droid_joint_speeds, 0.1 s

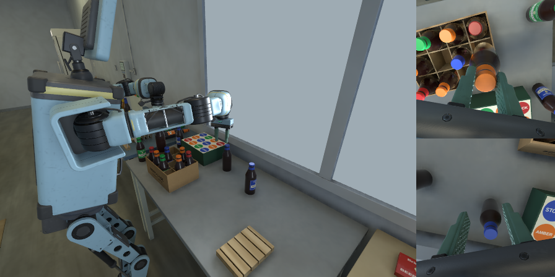R joints 107 14 -104 52 101 -88 12, 600 -153 989, -9 -6 -99, -42 91 -1, 47. L joints 104 36 -84 119 97 -97 59, 367 131 1050, -9 3 -100, 41 91 -1, 28. Torso joints 487. Base. Camera -25 -883 1444, 54 73 -42, 80 -60 -3

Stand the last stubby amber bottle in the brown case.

[0.00, 0.01, 0.00, 0.01, 0.00, 0.00, 0.01, 0.57, -0.14, -0.02, -0.10, 0.01, -0.18, 0.10, 0.01, 0.99, 0.000, 0.000, 0.000, 0.00]
